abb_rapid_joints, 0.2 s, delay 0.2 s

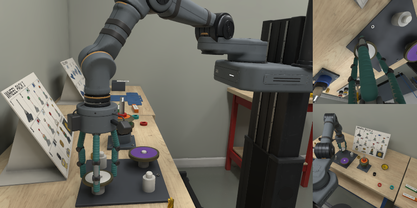R joints -17 -15 69 77 -10 39 23, 582 280 51, 0 0 -100, 0 -100 0, 78. Torso joints 935. Base. Camera 535 909 403, -15 -96 -23, -99 15 4
MoveAbsJ [-17.2,-15.1,69.2,77.3,-10.2,38.6,22.6], vmax, fine, tool0;
g_MoveTo 78.4;
Set_torso [934.9];
Set_base [0.0,0.0,0.0];

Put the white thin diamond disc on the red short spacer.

MoveAbsJ [-16.1,-15.9,59.1,83.2,-11.5,43.7,21.0], vmax, fine, tool0;
g_MoveTo 66.1;
Set_base [0.0,-0.1,0.0];
